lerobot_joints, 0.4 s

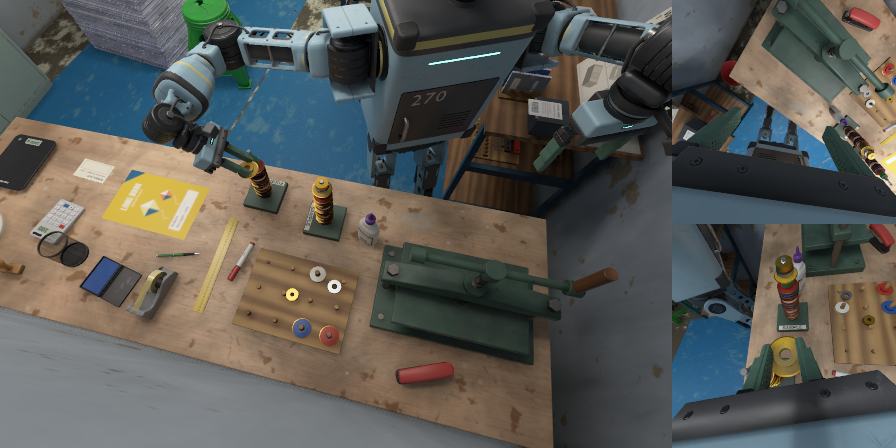R joints 107 123 -93 100 -50 100 -93, 152 -554 273, 18 68 -71, 97 -24 1, 31. L joints 120 14 -75 74 -71 116 -112, 428 61 495, 0 0 -100, 0 -100 0, 110. Torso joints 520. Base. Camera 694 -418 985, -42 7 -91, 20 98 -1
{"right_j1.pos": 106.9, "right_j2.pos": 123.3, "right_j3.pos": -93.4, "right_j4.pos": 100.1, "right_j5.pos": -49.8, "right_j6.pos": 100.5, "right_j7.pos": -92.8, "right_grip.pos": 28, "left_j1.pos": 120.5, "left_j2.pos": 13.8, "left_j3.pos": -74.6, "left_j4.pos": 74.5, "left_j5.pos": -71.1, "left_j6.pos": 115.6, "left_j7.pos": -111.8, "left_grip.pos": 100, "t1.pos": 520.3, "forward.pos": 0.0, "left.pos": 0.0, "turn_left.pos": 0.0}

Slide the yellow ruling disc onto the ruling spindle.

{"right_j1.pos": 97.8, "right_j2.pos": 132.5, "right_j3.pos": -90.1, "right_j4.pos": 103.6, "right_j5.pos": -46.4, "right_j6.pos": 101.3, "right_j7.pos": -100.7, "right_grip.pos": 19, "left_j1.pos": 120.9, "left_j2.pos": 13.7, "left_j3.pos": -74.4, "left_j4.pos": 74.4, "left_j5.pos": -71.1, "left_j6.pos": 115.7, "left_j7.pos": -111.7, "left_grip.pos": 100, "t1.pos": 519.5, "forward.pos": 0.0, "left.pos": 0.0, "turn_left.pos": 0.0}
